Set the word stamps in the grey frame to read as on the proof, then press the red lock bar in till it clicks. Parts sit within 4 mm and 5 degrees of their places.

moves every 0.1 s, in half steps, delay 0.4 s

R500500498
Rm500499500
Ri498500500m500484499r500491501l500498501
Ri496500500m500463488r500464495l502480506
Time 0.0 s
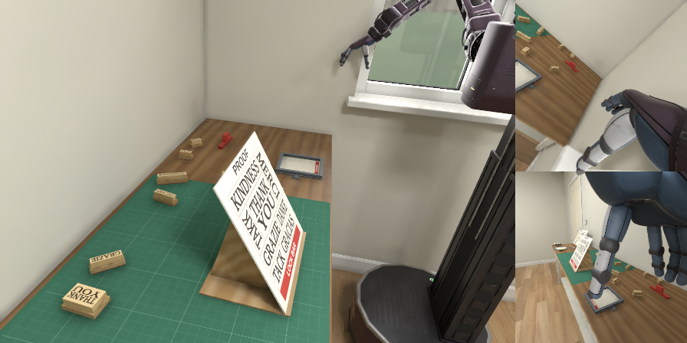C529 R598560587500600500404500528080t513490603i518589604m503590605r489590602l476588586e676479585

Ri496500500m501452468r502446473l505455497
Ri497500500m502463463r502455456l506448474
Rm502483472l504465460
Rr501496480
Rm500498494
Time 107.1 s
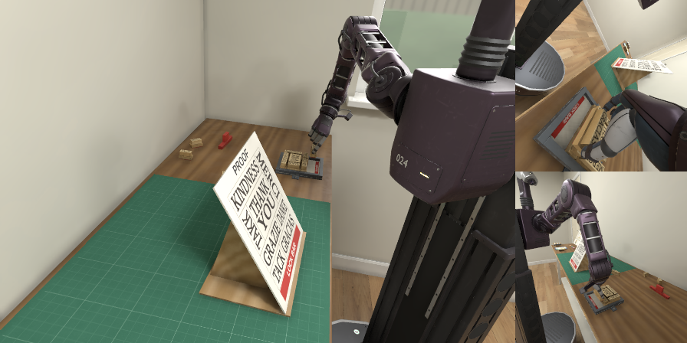C529 R557622522466594507479500402041t513502605i513575605m506537555r491535550l482534545e572524508

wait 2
R497498497
hold
Rt502506500
hold
R499500497
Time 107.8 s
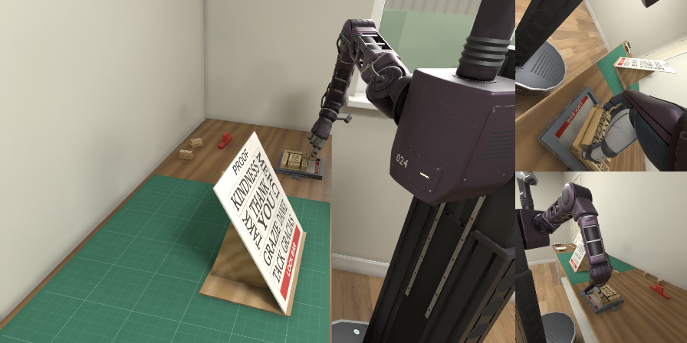C529 R557624522467594507479500402041t512502604i513575606m506537555r491535549l482534545e572525508

hold
R500504496499500502500
R500514494496502505500
R501524492496502505500
R500526494
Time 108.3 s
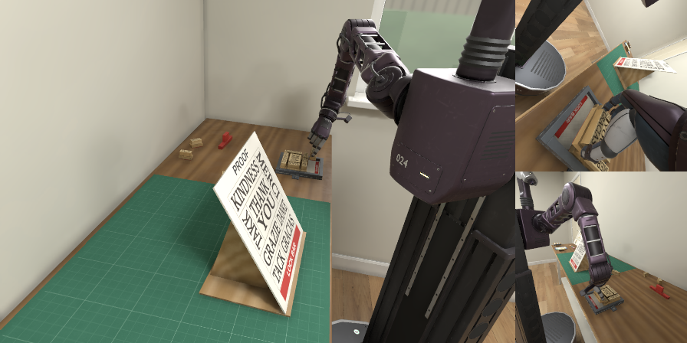C529 R557624522467594507479500402041t513502604i513575606m506537555r491535549l482534545e572525508

R500522496t499506501
R500516496500500500500
R499512497
R496512500
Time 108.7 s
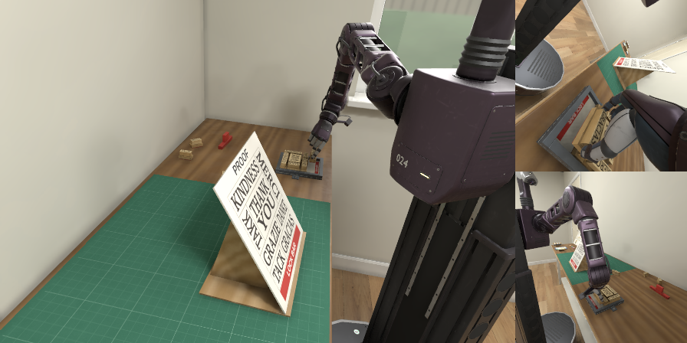C529 R557627521464593506478498402041t514502604i513575606m506537555r491535549l482534545e572529509

R494512504
R494508504
R497506501t501504500i500496500
R498502499t500501500i500499500
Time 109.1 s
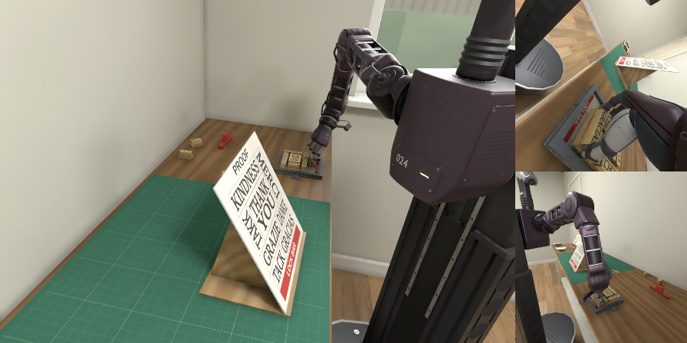C529 R557631521464593505478497403041t513502605i513575606m506537555r491535549l482534545e571532510

Rt500498500i500502500
Rt500498500
hold
Rt501500500
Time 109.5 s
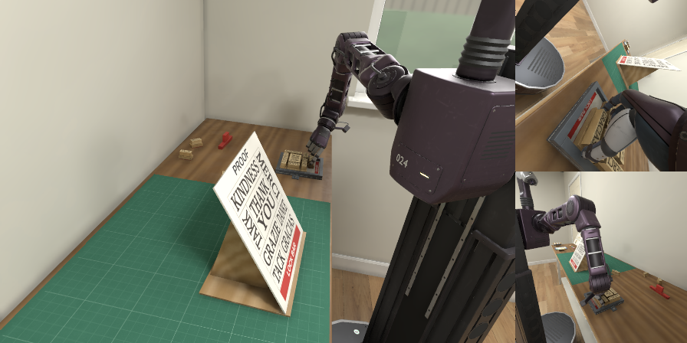C529 R556633522464593505478497403041t512502605i513575606m506537555r491535549l482534545e569535510

hold
Ri500501500m500500503r500500502l500499502
Rt500499500i500502500m500500505
R499498497m500500505r500498503l501499503
Rm500500504r500498503l501499502
Rl501499502
R499498497r500500502
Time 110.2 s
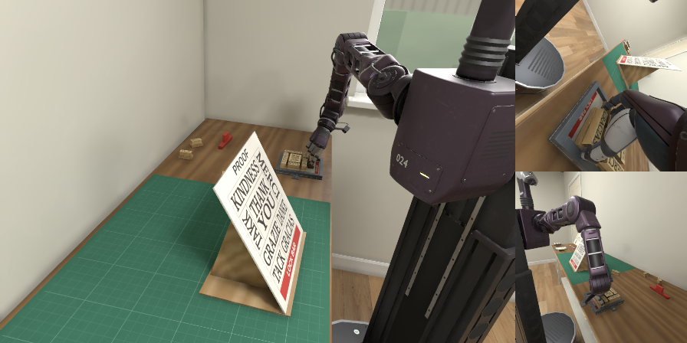C529 R556633522464593505478497403044t513500605i513578606m506537557r491535550l482534546e569535510

Rl500500501
R499492497m500500501r500500502
R499486497
R499476497r500500501l500501501
R497468497t500503500i500497500
R489466495499508497500t500512500i500489500
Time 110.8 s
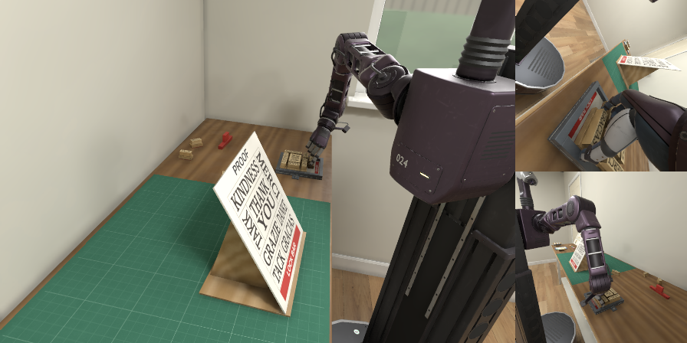C529 R556633522464593505478497403046t513499605i513579606m506537562r491534554l482532549e569535510

R477470497498516495500
R453478498496534490500t500511500i500489500
R428486496493554484500t500509500i500491500
R406488496490570481500i500495500
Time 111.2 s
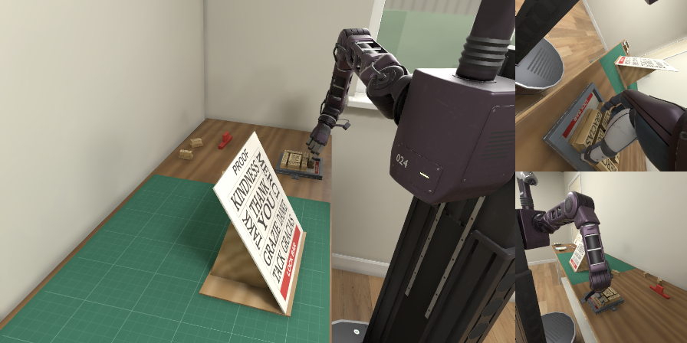C529 R556629522464593506478497403045t513499605i513579606m505537563r491533555l482533550e571531509

R393490497487578479500t500502500i500496500
R390488500484582481500t500502500
R390490500481582484500t500502499i500494499m500500499r500500499l500500499
R392492501477582486500t500502500i500499500m499500500r500501500l501500500
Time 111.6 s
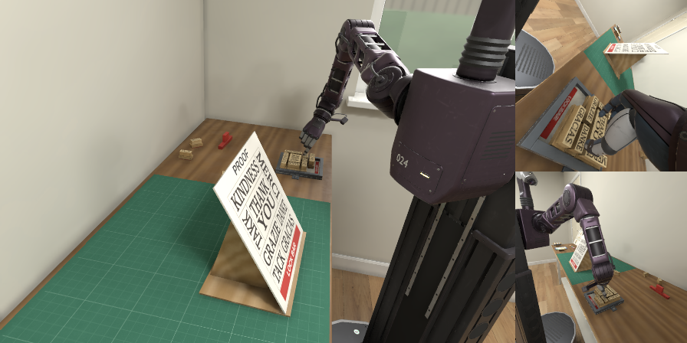C529 R548624522472596510458497409026t513512605i513566606m505537563r491533556l482533550e570525508

R392494501476584490500t500501500
R392496501475584492500
R392496501476584496500
R393498502476582501500
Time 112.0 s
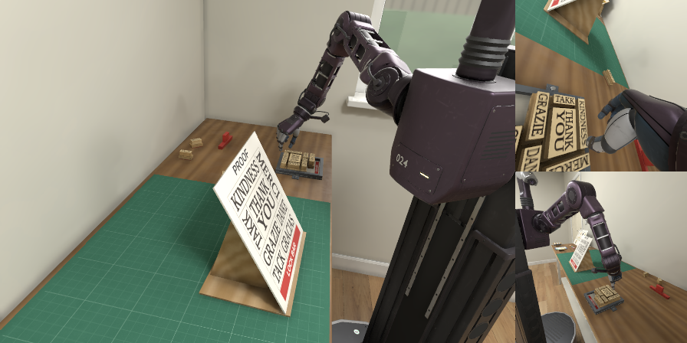C529 R528623523491599510417498445020t513516605i513561606m506537562r491534555l482533550e566521506

R396498505477582504500r500499500
R414500504481568505500
R437500500484550507500
R455500499491536507500
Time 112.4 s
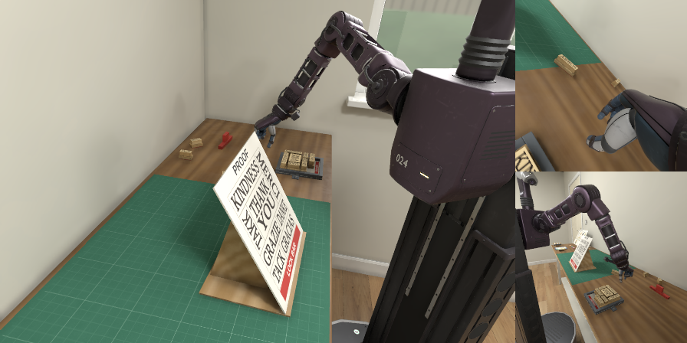C529 R507622523499600495400499498019t513517605i513561606m505536562r492534556l483533550e559523506

R460498499493532506500
R459498500493532506500
R444502499491542507500
R421504498486562514500
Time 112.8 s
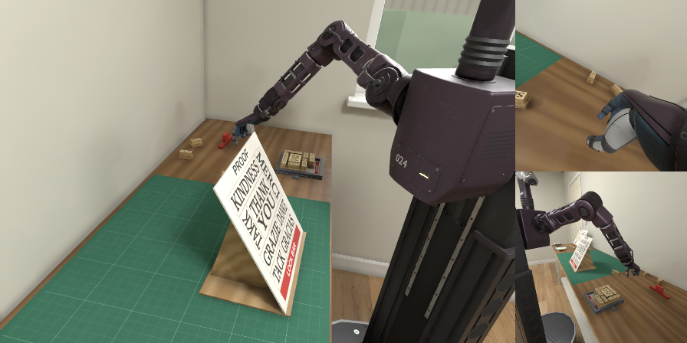C529 R490622523491598483410499543019t513517605i513561606m505537562r492533556l483533550e559531508

R404506497484576517500
R397506499485582522500
R396508496488582523500
R396508494494582526500
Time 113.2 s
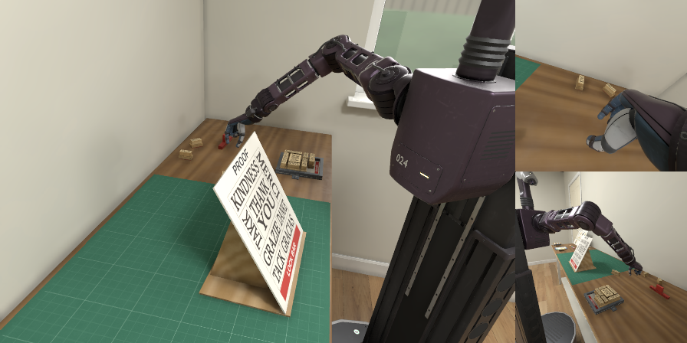C529 R482622523483596480423499564019t513517605i513561606m505537562r492533556l483533550e561540509

R405508494496576524500
R416510494500568522500e397548425
R438510494500552515500
R459510494502536512500
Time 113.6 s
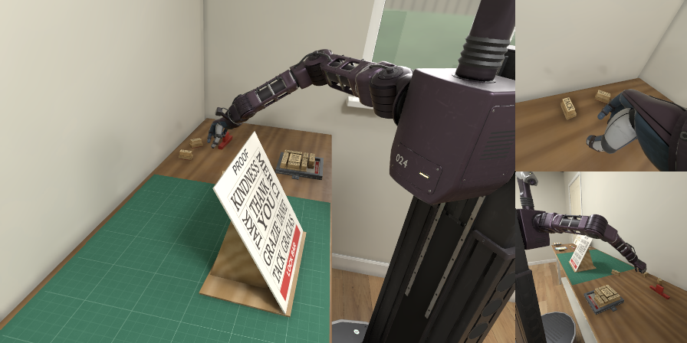C529 R462623524460591485465500594019t513517605i513561606m505537563r492533556l483533550e546550505

R480508496501520507500
hold
hold
hold
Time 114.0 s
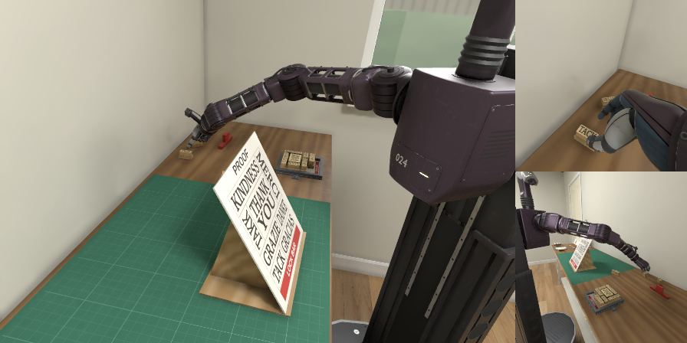C529 R444625524445584505510500600019t513517605i513561606m505537563r492533556l483533550e527559493

hold
hold
hold
R505498498
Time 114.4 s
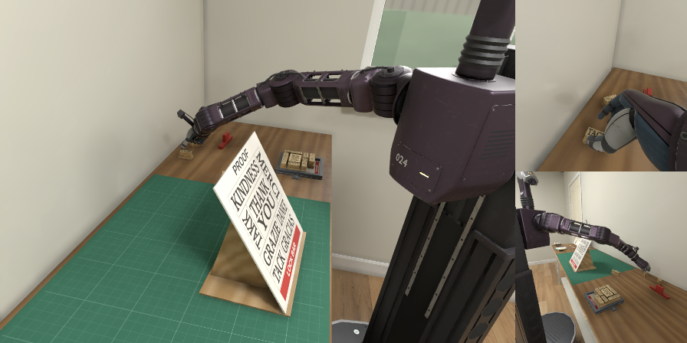C529 R441626524444582510518500598019t513517605i513561606m505537563r492533556l483533550e523562488

hold
R504498500
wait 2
R503500499
R503512497
R502524496t500502500i500498500m501500500
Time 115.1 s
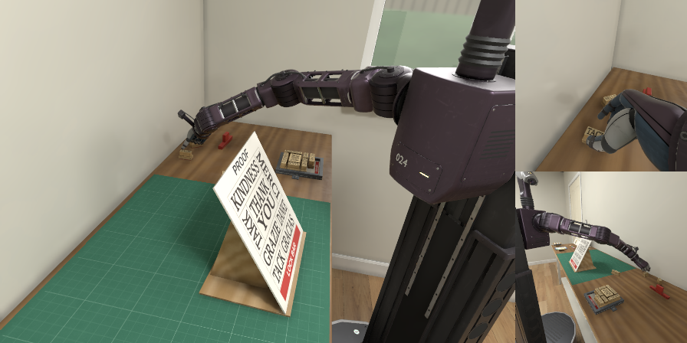C529 R442626524444582510518500598019t513517605i513561606m505537563r492533556l483533550e523562489

R502532496t500501500i500499500
R501532498t500505500i500495500
R503524499t500504499i500495499m500500499r500500499
R502516496t499504500i499497500m499500500r500501500
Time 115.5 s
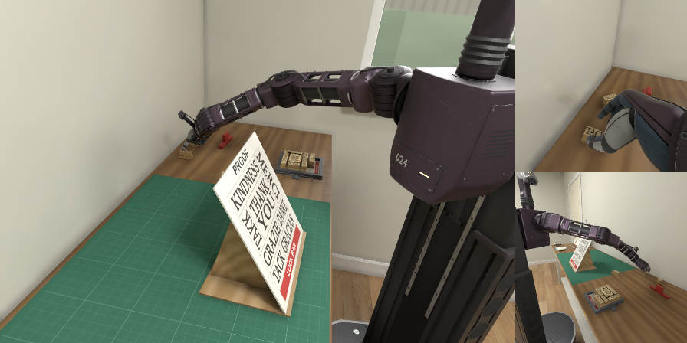C529 R442628524444582511518500598019t513517605i513561606m505537563r492533556l483533550e523562488

Rt500504499i500496499m500500499r500500499
Rt500501500i499500500m500500501r500500501
R501498498r500500501
Rt500502500i500496500r500500501
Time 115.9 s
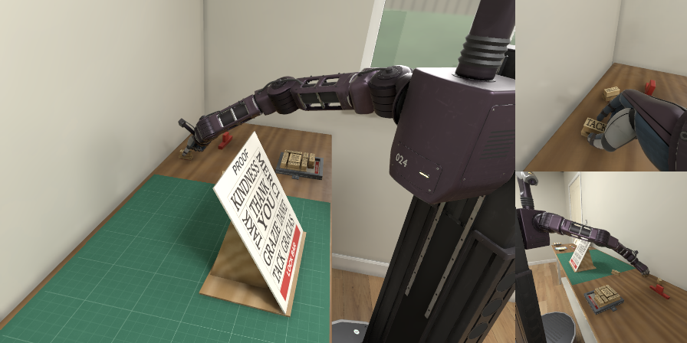C529 R442633524444582510518500598012t513521604i513556605m505537562r492533555l483533550e521566485

Rt500503500r500500499
Rr500500499
Rt500503500i501495500
Rt500501500i500498500m500500499
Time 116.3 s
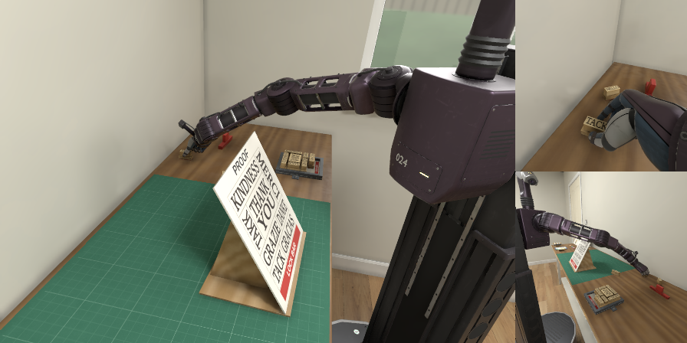C529 R442634524444582510518500598010t513523604i513556605m505536563r492534556l483533550e521567485

Rt500504499i501494498m500500498r500500498l500500498
Rt500505499m500500497
Rt501507498i501494498r500500497l500500498
Rm500500497l500500498
Rr500500498l500500498
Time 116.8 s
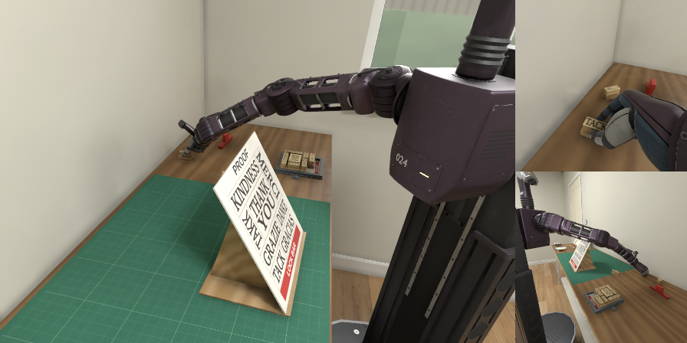C529 R442634524444582510518500598006t513525604i513552606m505536562r492534555l483533550e521567485

Rm500500497r500500498l500500498
hold
R503492499
R503486499
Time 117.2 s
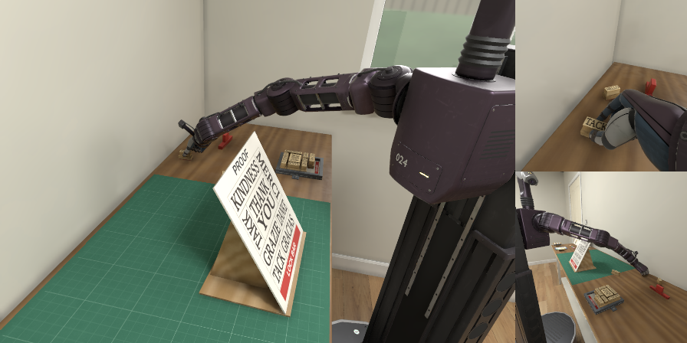C529 R442634524444582510518500598005t513526604i513551605m505537559r492534552l482533547e521567485

R503472499t500506499m500500499r500501499l500501499
R505462498
R516444498500496500500
R530434495500490500500
R559446494500478500500
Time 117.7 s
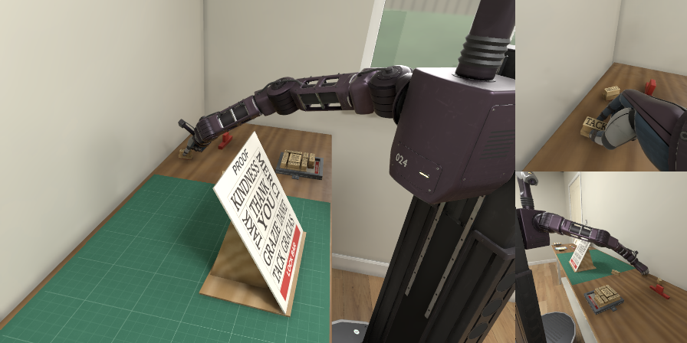C529 R442633524444582510518500598005t513526604i513551605m505537557r492533551l482533546e521566485

R584470491500468500500
R606486489500460500500
R616490487500456500500
R621492485498454499500
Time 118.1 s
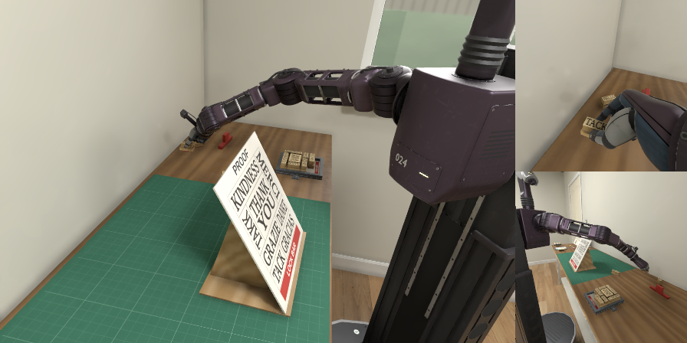C529 R444624523443582509516500599005t513526604i513551605m506537556r492534550l482534545e527560492

R622492483498454499500e616444534
R621494485498454499500e614452523
R619496484498454499500e613466514
R621498485499452497500e625482506
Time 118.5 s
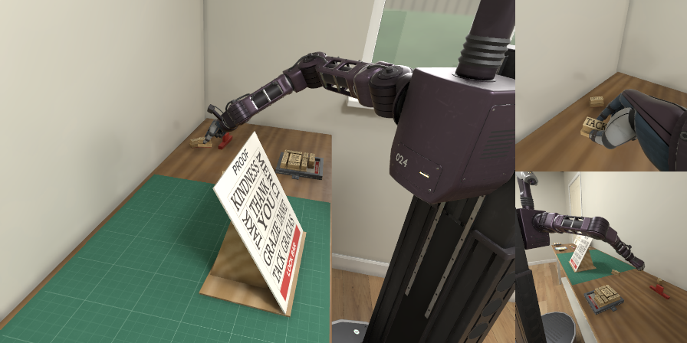C529 R462619521442582496492499600005t513526604i513551605m506537556r492534550l482534545e547549506

R619500484499452497500e635498497
R617502483498454499500e628506488
R619502484500452500500
R620504482500452500500
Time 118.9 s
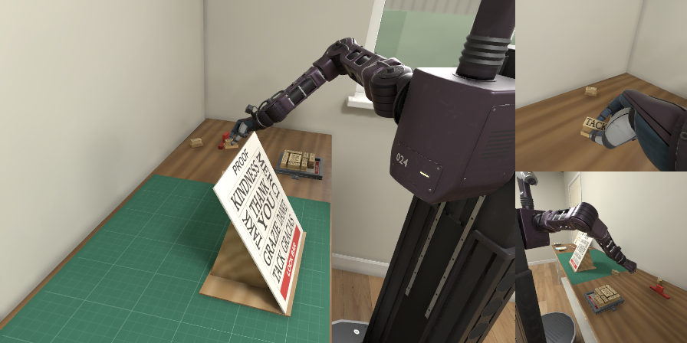C529 R485618518446582479462499593005t513526604i513551605m506537556r492534550l482534545e569540511

R617504483498454499500
R617506483498454499500t502506499r500501499
R616508485498452499500
R617510483501452498500e570520462
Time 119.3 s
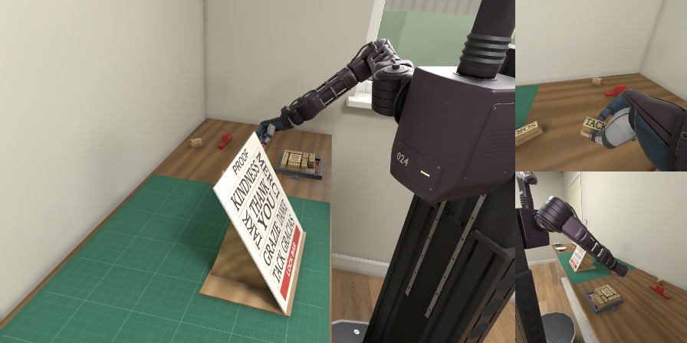C529 R509618514456582464436499576005t513526604i513551605m506537556r492534550l482534545e594540509

R615510484501454498500e549506470
R604512484501458498500e524490484
R585514487498464499500e503486497
R562520491498474499500e494496504
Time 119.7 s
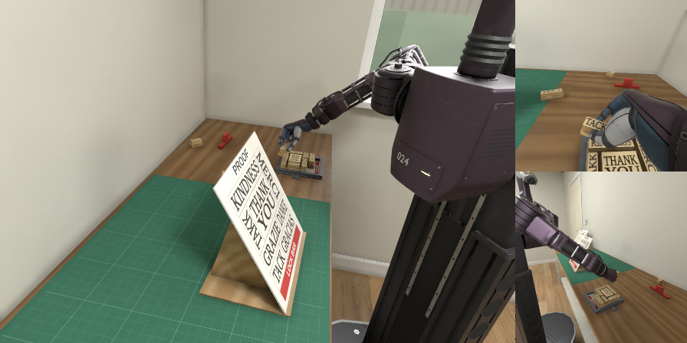C529 R532619511469582452416499554005t513526605i513551605m506537556r492535549l482534545e613542501

R539522494498484499500e488500508
R519516495e488500508
R508506497501496498500
Rt500507498
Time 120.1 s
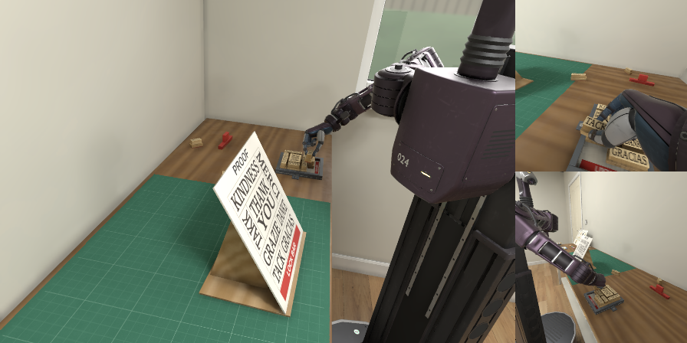C529 R552621508483582445404500528005t514526605i513551605m506537556r492535549l482534545e620541497

hold
hold
hold
R496500498
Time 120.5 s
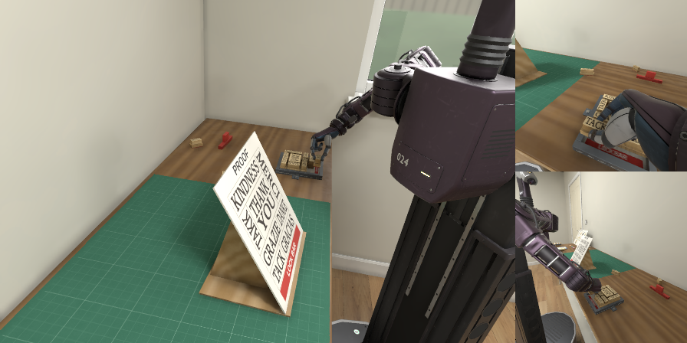C529 R558624507488582444402500521005t514526605i513551605m506537556r492535549l482534545e618541498

R494500498
hold
hold
hold
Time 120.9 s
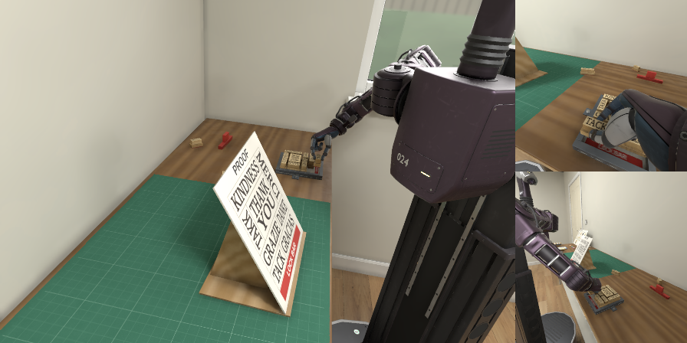C529 R558624507488582444402500521005t513526605i513551605m506537556r492535549l482534545e618541498

R494502500500494500500
R489508500498488499500
R489516500
R494522498499496497500
R497524497
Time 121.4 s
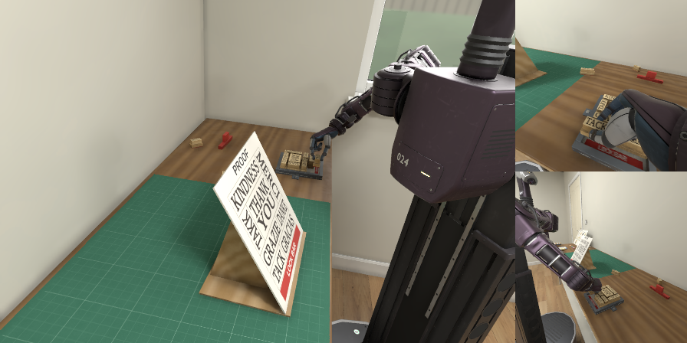C529 R557624507488582444402500521005t513526605i513551605m506537556r492535549l482534545e618541498

R500522496
R499518497
R499514497
R501512498
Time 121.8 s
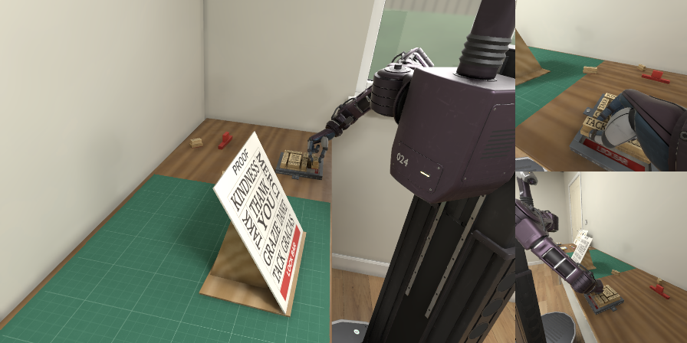C529 R556627508492581442401501516005t513526605i513551605m506537556r492535549l482534545e615544500

R502512496
R502510496
R502508496
hold
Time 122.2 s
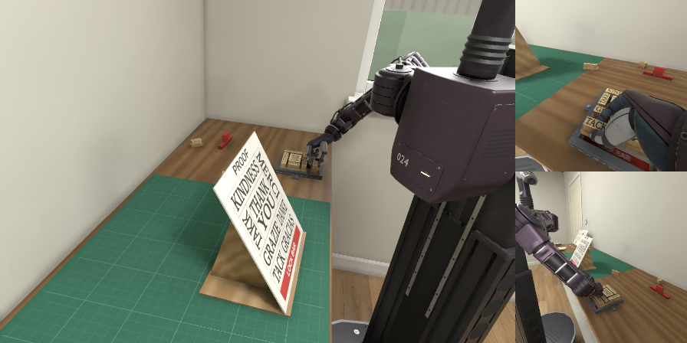C529 R556631507492581442401501516005t513526605i513551605m506537556r492535549l482534545e614547501

hold
R502498496
R502490496498500499500
R499478497
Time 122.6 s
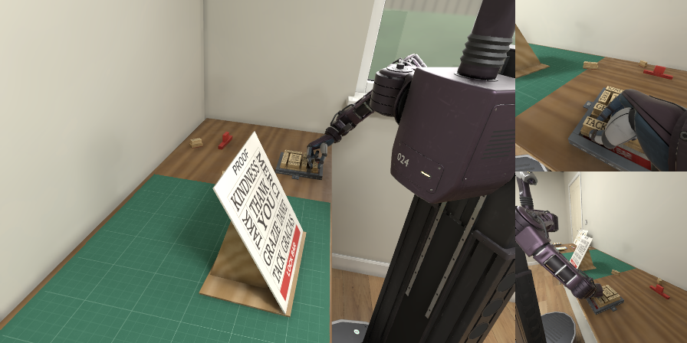C529 R556633507492582443401501516005t513526605i513551605m506537556r492535549l482534545e614548501

R499468497t500505498i500495499r500500501
R500466496
R499470497
R499482497
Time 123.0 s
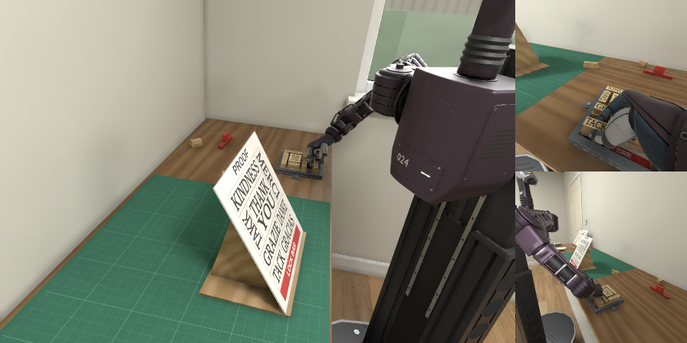C529 R557632507492582443401501516005t513526605i513551605m506537556r492535549l482534545e614547501

hold
R499498497t500506499i501494498
hold
hold
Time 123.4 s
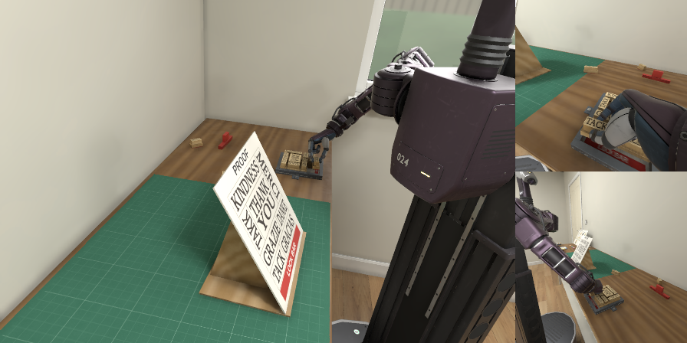C529 R557626507492582443401501516005t513526604i513552606m506537556r492535550l482534545e615542500

R501502498500508504500
R502506496503514510500
R503510497
R502512496e503514499
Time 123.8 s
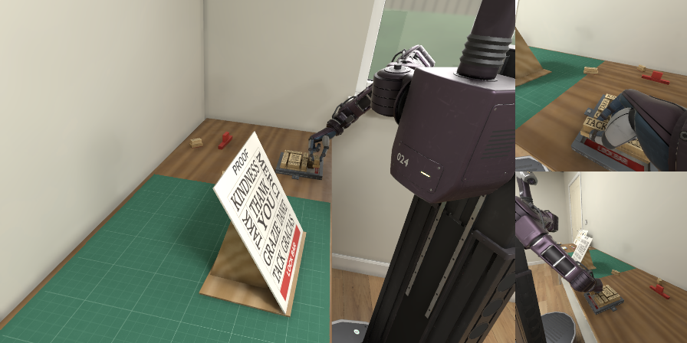C529 R557625507492582443401501516005t513526604i513551605m506537556r492535550l482534545e615541500

R498516499e494510504
R496518498e491512507
R499516497
R502514496
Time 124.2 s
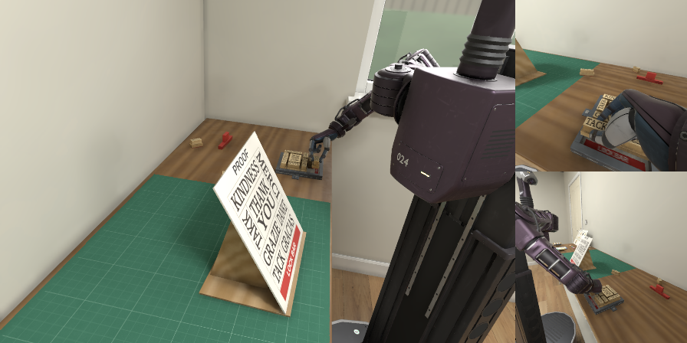C529 R557626507485581444402497522005t513526604i513551605m506537556r492535550l482534545e618544498

R499512497
R499512497
R499510497
R501508498
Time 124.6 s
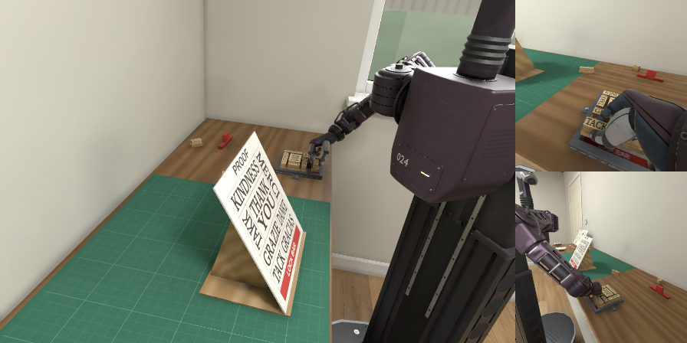C529 R557630507485582444402497522005t513526604i513551605m506537556r492535550l482534545e617546499

hold
hold
hold
hold
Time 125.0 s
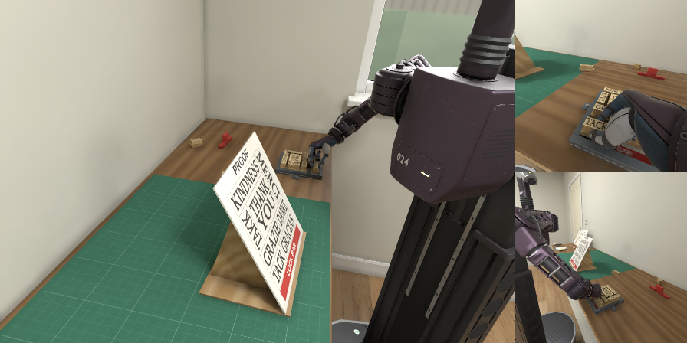C529 R557632507485581444402497522005t513526604i513551605m506537556r492535550l482534545e617548499

hold
Rt500503499i500497499
Rt500501500i500499500
Rt500498500i500502500
Rt500497500i500503500
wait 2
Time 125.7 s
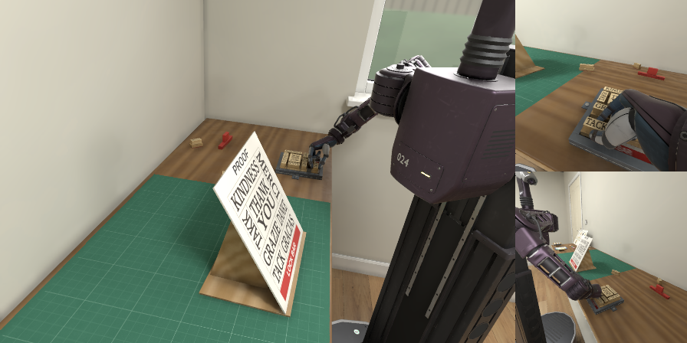C529 R557633507485582445402497521005t513526604i513552605m506537556r492535550l482534545e617548499

hold
hold
hold
hold
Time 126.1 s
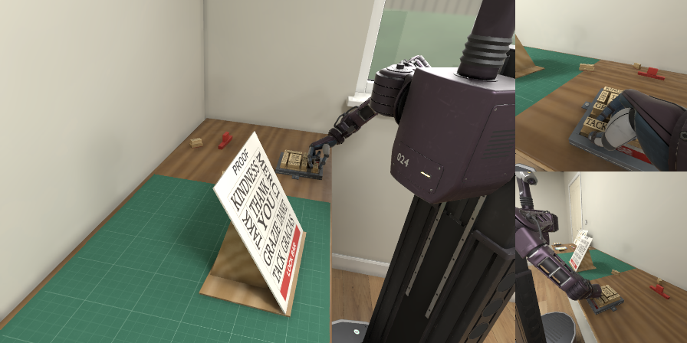C529 R557633507485582445402497521010t512523604i513555605m506537556r492535550l482534545e617548499

R499496497
R499490497
R501480498
R503470497i500501500m500500502r500500502l500500501
R514472493m500501503r500498503l500500502
R528484490m500501503l500500503e512482492
R541498489m500501503r500499503l500500501e515488489
R546502488l500500501e513486490
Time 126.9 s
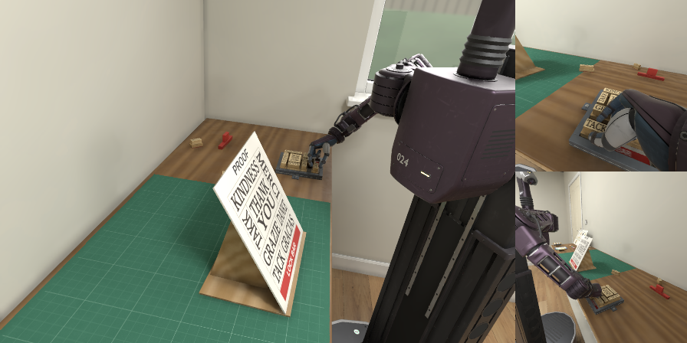C529 R557631507485582444402497522010t512523604i513555605m506537556r492535550l482534545e617547499

R537510489l500500501e503494497
R520524493500500500500m500500501r500500502l500499503e497512503
R502530496
R494524500
